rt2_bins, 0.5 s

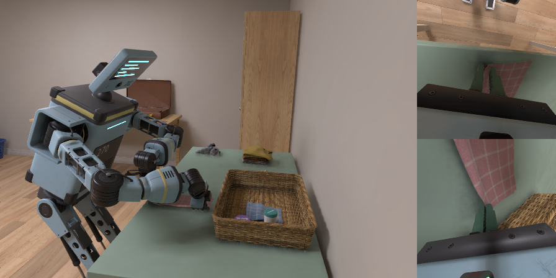R 588 -90 23, 8 61 -79, 2 79 61, 2. L 349 -88 24, 0 25 -97, 6 97 25, 13. Base. Camera 827 -1232 622, -19 95 -25, 98 20 1

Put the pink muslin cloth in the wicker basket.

0 127 127 130 128 128 128 206 127 126 130 128 128 128 209 128 128 128
